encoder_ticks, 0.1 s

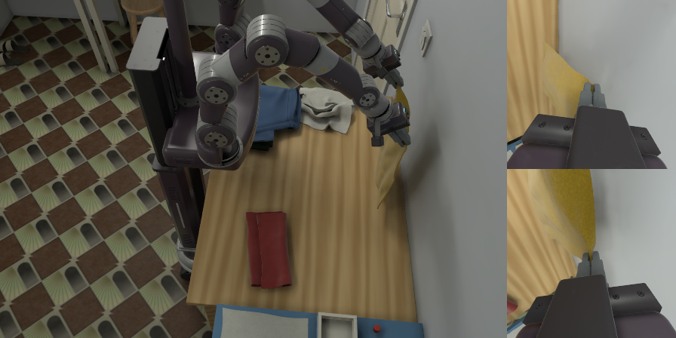R joints -4 5 28 96 -12 12 -75, 563 -161 1204, 64 1 -77, 77 -1 64, 6. L joints -20 0 43 81 -42 20 146, 565 59 1202, 66 0 -75, 75 0 66, 5. Torso joints 825. Base. Camera 239 -931 2140, -6 56 -83, 100 10 -1
2000,2100,2368,3143,1917,2182,1194,6,1821,2052,2542,2974,1568,2271,3706,5,825,0,0,2048

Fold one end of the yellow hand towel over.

2000,2100,2368,3143,1917,2182,1194,7,1821,2051,2543,2974,1568,2271,3707,7,825,0,0,2048
